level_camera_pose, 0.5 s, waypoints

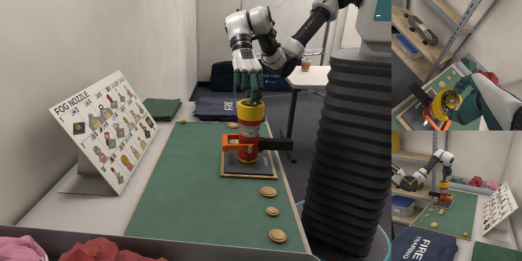R 162 240 762, 3 100 -3, 12 -4 -99, 44, tips 15 17 125, 23 77 126, 6 76 125, -10 41 65, -21 39 59. Base. Camera 490, -1 42 91, 100 2 0
R540560440503600497512496401044t500500500i500500500m500500500r500500500l500500500 B500500500

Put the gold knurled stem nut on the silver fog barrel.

R530558458500600498478498402040t499502500i500498500m500498500r500499501l500499501
